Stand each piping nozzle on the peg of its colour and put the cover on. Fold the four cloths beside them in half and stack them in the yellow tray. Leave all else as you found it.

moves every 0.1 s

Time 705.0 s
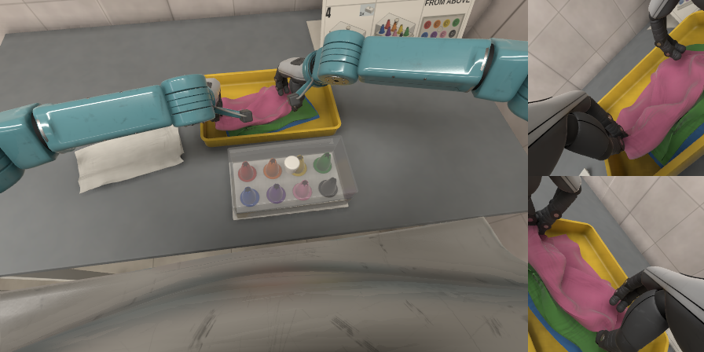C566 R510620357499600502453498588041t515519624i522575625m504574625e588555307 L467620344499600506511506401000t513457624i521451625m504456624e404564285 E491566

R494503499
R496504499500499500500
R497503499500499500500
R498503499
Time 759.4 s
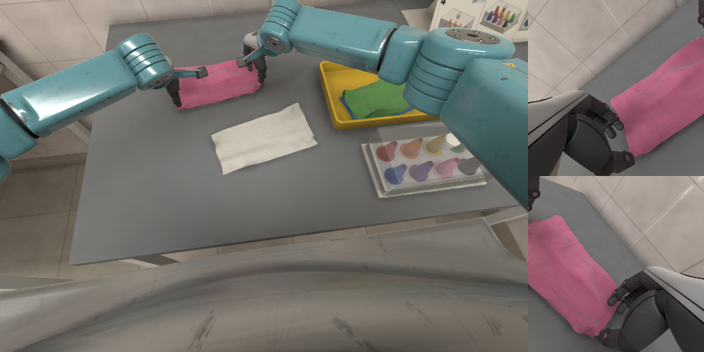C566 R490622381500600501462499593035t513522623i524572627m503571626e556558314 L439622361500600502538502407034t514478624i522428626m504430626e400563283 E491566

R500492503499500500500t501500501 L498492504499500500500i499500500
R500493503i499500499 L499493503t501499500
R500495502 L499495502499500500500t501499500
R500497502m500499500 L499497501
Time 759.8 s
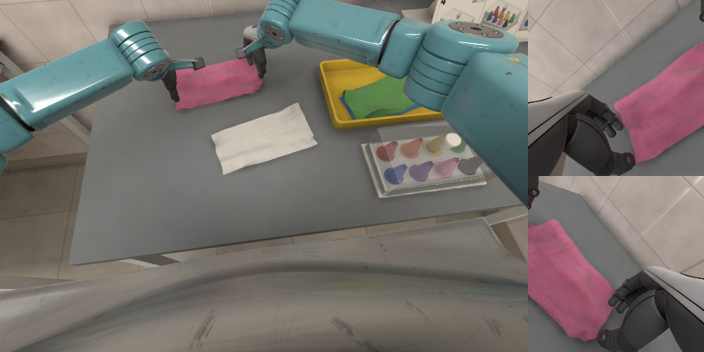C566 R490619382500600500462500593037t514521624i522573626m504573626e555556314 L439618363500600501538501407036t515479624i521427626m504428625e400561284 E491566

Rt501501501i499499500m501499500
Ri499499500
Rt501501500
hold
hold
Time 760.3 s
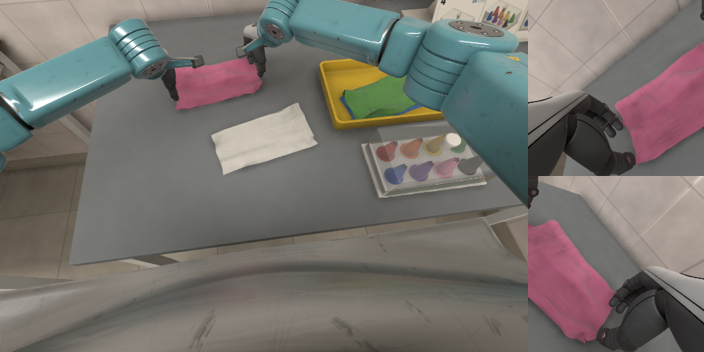C566 R490618383500600500462500593035t515522624i521572626m504572626e555556314 L438618363500600500538500407035t515478624i521427626m504428625e400561284 E491566

R499503499t500496500i500504500m500504500 L501503501500502500500t500504500i500497499m500495500
R498506497500502500500 L502506503501505500500
R497510496501503500500 L503510504502507500500i500497500
R496512495501503500500 L503513505502509500500m500499500
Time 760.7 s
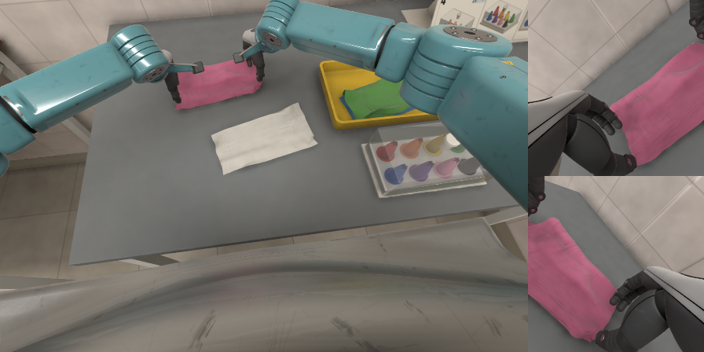C566 R489621382500600501465499594042t515518624i521576626m504576626e554558314 L439621364500600502531502405043t515482624i521424625m504424625e400562284 E491566

R496514496501503500500 L503514505501508501500
R497514497 L503514504501506501500
R499513498501501500500 L502513502501504500500
R500512499 L501512501e502502500
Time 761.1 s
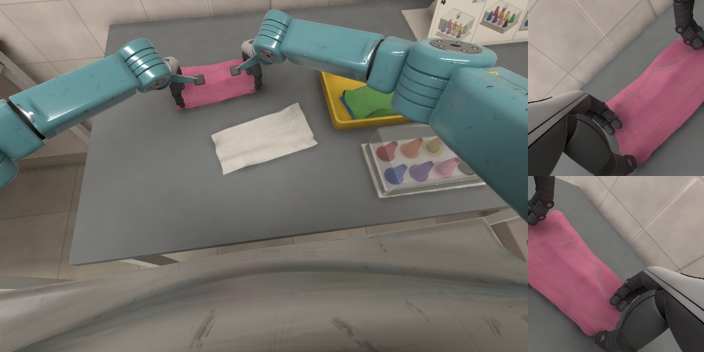C566 R488626380500600502467498594043t515518624i521576626m504576626e552561313 L440626365499600503523503403043t515482624i521424626m504424625e401564283 E491566

R500509500 L500509500
R500506500 L500505500
L500503500
R500501500
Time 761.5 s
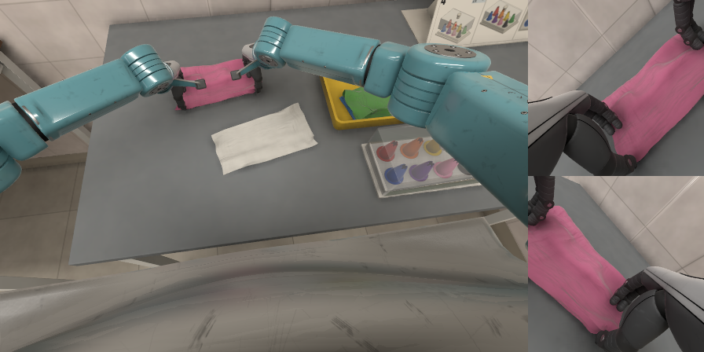C566 R488629380500600502467498594043t515518624i521576626m504576626e552562312 L440629366500600503523503403043t515482624i521424626m504424625e402565284 E491566

hold
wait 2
R500501500 L500501500
R500503500 L499502500
R500504500 L500503500
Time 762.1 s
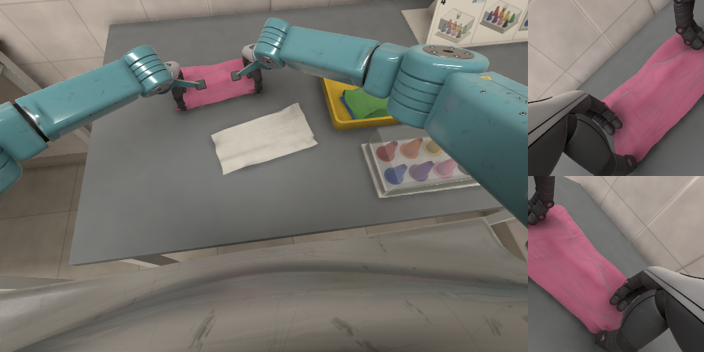C566 R488630381500600502467498594043t515518624i521576626m504576626e551562312 L440629366500600503523503403043t515482624i521424626m504424625e402565283 E491566

R500503500 L500503500
R500504500 L500504500
Rt501499500
hold
Lt500501501
Ri501501499
hold
Rm499501500
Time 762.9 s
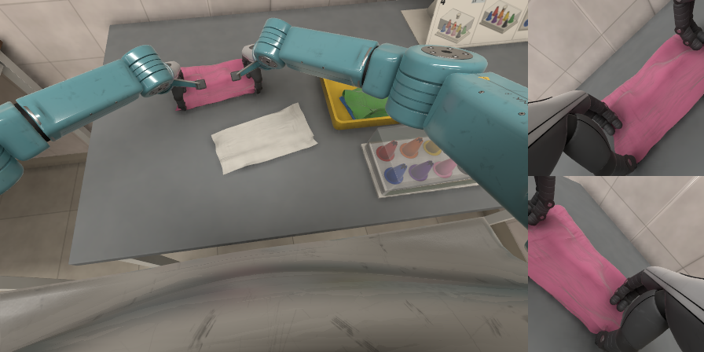C566 R488630381500600502467498594043t515518624i522576625m504576625e551562312 L440629366500600503523503403043t515482625i521424626m504424625e402565284 E491566

Lt501501500
Ri500500501
R500504500498500500500 L500504500499500500500
R500504500496500500500t502499501 L500504500497500500500
hold
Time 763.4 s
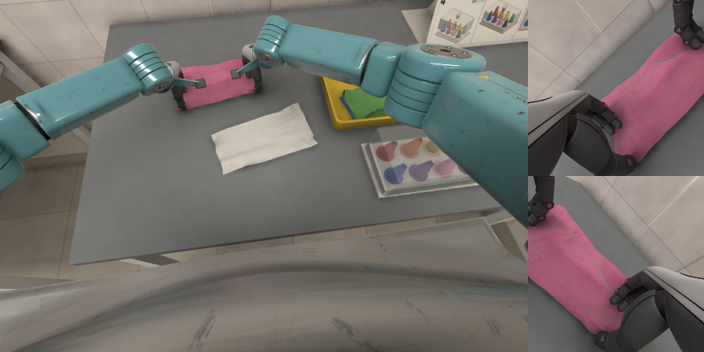C566 R488630381500600501467499594044t515517624i521576625m504576625e550562312 L440630366500600502523502403043t515482624i521424626m504424625e403565284 E491566

R500505500t499500500m501501500 L500504500
Rt499501500i499500500
R501505499499500499500
Lt501502500
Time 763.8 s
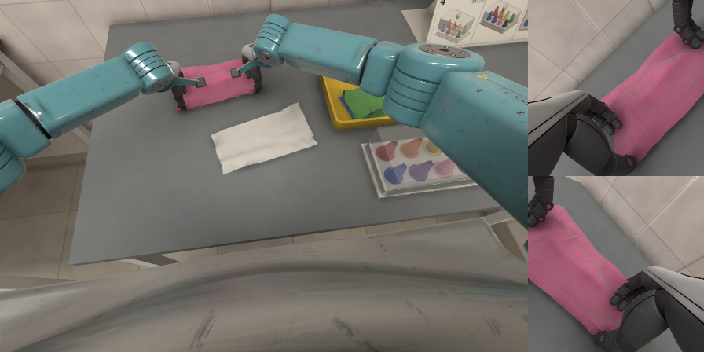C566 R488630381499600500467500594044t515517625i521576625m504576625e550562312 L440630366500600500523500403043t515482624i521424626m504424625e403565285 E491566

hold
hold
Rt500506499i501495500m500496500 L500505500t500496500i500505500m500505500
hold
Rt500505500m500495500 Lt500495500i500506500
